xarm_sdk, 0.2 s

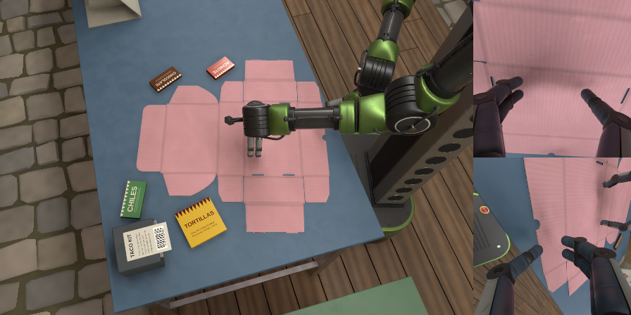R 252 56 60, 57 0 -82, 82 0 57, 28, tips 0 -23 145, 12 22 147, -12 22 147. L 482 106 35, 0 0 -100, 0 -100 0, 90, tips 0 55 145, 12 -53 147, -12 -53 147. Base. Camera 531 677 1105, 0 -43 -90, -100 -1 0
right.set_servo_cartesian([252.4, 56.4, 60.4, 144.9, -0.1, 90.1])
right.set_gripper_position(192)
right.move_thumb(0.0, -23.1, 145.2)
right.move_index(11.5, 22.5, 146.8)
right.move_middle(-11.5, 22.5, 146.8)
left.set_servo_cartesian([481.6, 106.4, 34.5, 180.0, 0.1, 0.0])
left.set_gripper_position(609)
left.move_thumb(0.0, 54.6, 145.2)
left.move_index(11.5, -52.9, 147.0)
left.move_middle(-11.5, -52.9, 147.0)
base.move(0.0, 0.0, 0.0)

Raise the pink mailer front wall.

right.set_servo_cartesian([252.4, 56.0, 60.0, 144.8, -0.2, 90.1])
right.set_gripper_position(190)
right.move_thumb(0.0, -23.3, 145.2)
right.move_index(11.5, 22.5, 146.2)
right.move_middle(-11.5, 22.5, 146.2)
left.set_servo_cartesian([481.3, 105.7, 17.8, 179.9, -0.1, 0.0])
left.set_gripper_position(611)
left.move_thumb(0.0, 54.6, 145.1)
left.move_index(11.5, -53.3, 147.0)
left.move_middle(-11.5, -53.3, 147.0)
